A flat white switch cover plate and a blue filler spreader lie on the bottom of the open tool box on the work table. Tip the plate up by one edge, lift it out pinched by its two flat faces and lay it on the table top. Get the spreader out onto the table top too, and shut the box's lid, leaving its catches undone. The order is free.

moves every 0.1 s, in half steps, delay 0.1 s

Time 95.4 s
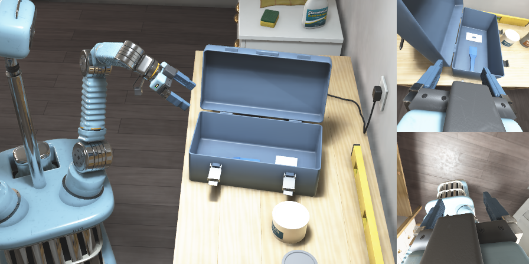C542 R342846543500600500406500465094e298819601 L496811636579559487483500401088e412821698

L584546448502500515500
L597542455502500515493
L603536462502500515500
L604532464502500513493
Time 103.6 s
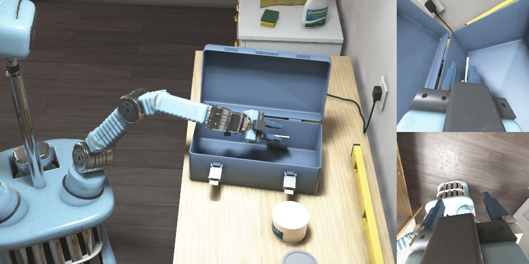C542 R342846543500600500406500465094e298819601 L566835621586546522487562423029e450828650

L497524489496500501493
L498516493498500501500
L496504499500500500497
L498498501500500500500
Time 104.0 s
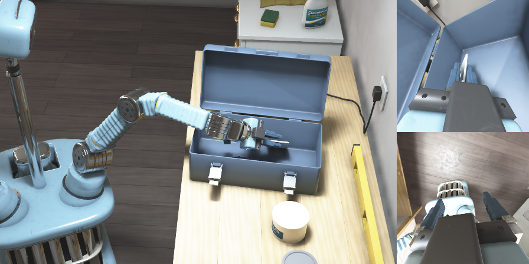C542 R342846543500600500406500465094e298819601 L566841618586547521487560421017e450828650

L498496501500500500495
hold
L498496501500500500497
hold
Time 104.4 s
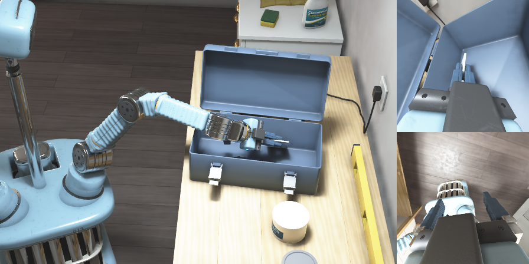C542 R342846543500600500406500465094e298819601 L566841618586547521486560421009e450828650

hold
hold
L494478492501504498500
L489460480503506497500
L476438460506510493500
